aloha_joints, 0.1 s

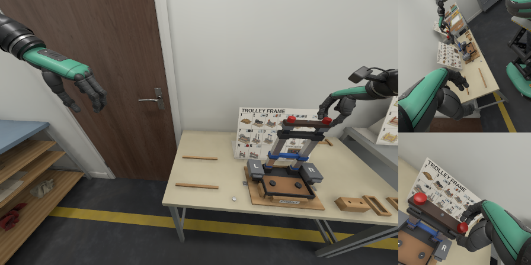R joints 125 74 -114 93 88 -62 18, 547 -406 1120, -1 1 -100, 100 2 -1, 30, tips 15 24 124, 24 70 125, 6 70 125, -9 40 65, -21 39 59. L joints 71 69 -31 93 117 -106 -47, 408 335 1211, 0 0 -100, -17 99 0, 38, tips 15 -20 125, 24 -73 125, 7 -74 126, -10 -40 66, -21 -39 60. Torso joints 307. Base. Head 5 35. Camera 116 8 1375, 78 7 -62, 9 -100 -1
[1.247, 1.212, -0.544, 1.624, 2.037, -1.849, -0.823, 0.40, 0.015, -0.020, 0.125, 0.024, -0.073, 0.125, 0.007, -0.074, 0.126, -0.010, -0.040, 0.066, -0.021, -0.039, 0.060, 2.189, 1.289, -1.986, 1.616, 1.540, -1.076, 0.323, 0.32, 0.015, 0.024, 0.124, 0.024, 0.070, 0.125, 0.006, 0.070, 0.125, -0.009, 0.040, 0.065, -0.021, 0.039, 0.059, 0.307, 0.000, 0.000, 0.000, 0.089, 0.604]

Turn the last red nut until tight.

[1.248, 1.210, -0.545, 1.622, 2.036, -1.850, -0.824, 0.40, 0.015, -0.020, 0.125, 0.024, -0.073, 0.125, 0.007, -0.074, 0.126, -0.010, -0.040, 0.065, -0.021, -0.039, 0.060, 2.091, 1.256, -1.901, 1.423, 1.921, -1.093, -0.367, 0.32, 0.014, 0.024, 0.124, 0.024, 0.070, 0.125, 0.006, 0.069, 0.125, -0.009, 0.040, 0.066, -0.021, 0.039, 0.059, 0.307, 0.000, 0.000, 0.000, 0.088, 0.604]
